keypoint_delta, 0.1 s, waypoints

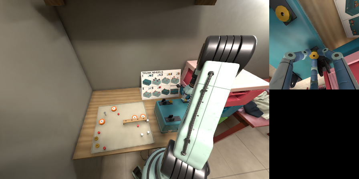R 414 571 478, 0 100 -1, 83 0 56, 21, tips 0 -18 146, 16 9 146, -17 10 146. Base. Camera 757, 0 69 72, 100 0 0

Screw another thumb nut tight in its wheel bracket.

R502501500507500523493499474t500510495i484495493m514491493 B499500500
